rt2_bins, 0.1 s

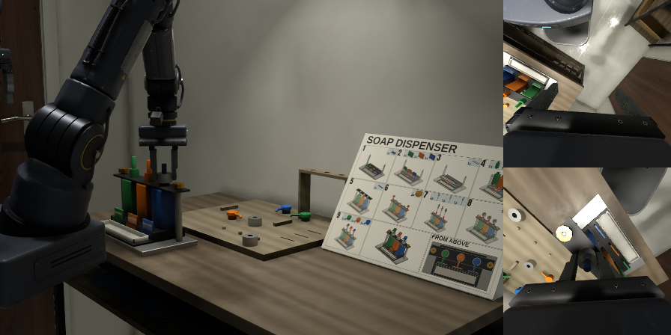R 425 -190 945, 0 -1 -100, -44 90 -1, 35. L 311 230 1123, 0 0 -100, 0 100 0, 110. Base. Camera -790 -903 1192, 92 37 -16, 37 -93 0

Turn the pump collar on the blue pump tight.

0 128 128 128 129 129 89 187 128 128 128 128 128 128 0 128 128 128
